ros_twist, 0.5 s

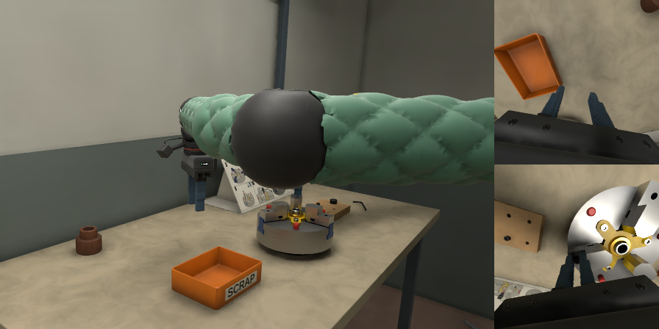R 756 17 124, 0 0 -100, -51 86 0, 12. L 850 350 152, 0 0 -100, 87 -50 0, 46. Base. Camera 208 1048 451, 57 -80 -21, -81 -59 5

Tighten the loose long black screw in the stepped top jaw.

right_twist: {linear: {x: 0.000, y: 0.000, z: 0.000}, angular: {x: 0.00, y: 0.00, z: -0.01}}
right_gripper: {position: 0.027}
left_twist: {linear: {x: 0.000, y: 0.000, z: 0.000}, angular: {x: 0.00, y: 0.00, z: 0.00}}
left_gripper: {position: 0.046}
cmd_vel: {linear: {x: 0.000, y: 0.000}, angular: {z: 0.000}}
